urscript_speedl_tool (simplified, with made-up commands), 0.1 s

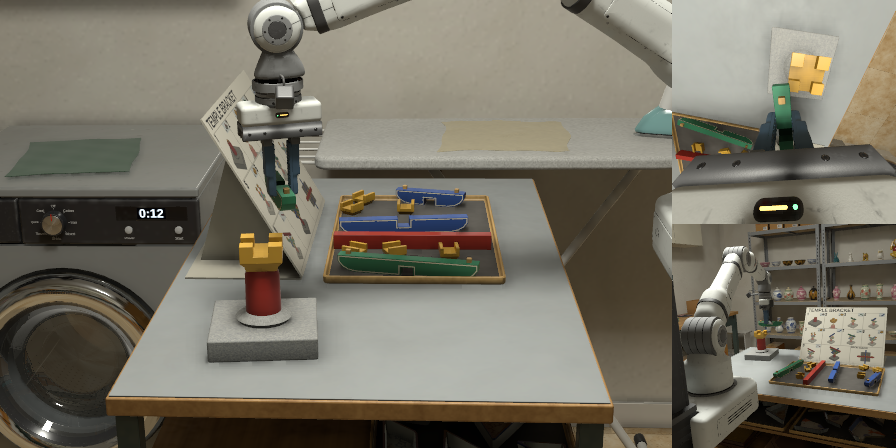R -84 438 1510, 1 100 0, -97 1 -24, 19. Base. Camera 648, -1 31 95, 100 2 0

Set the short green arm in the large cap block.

speedl(in_tool([0.173, 0.103, -0.009, -0.03, 0.03, 0.43]), a=5)
rq_move(221)
set_base([0.000, 0.000, 0.00])
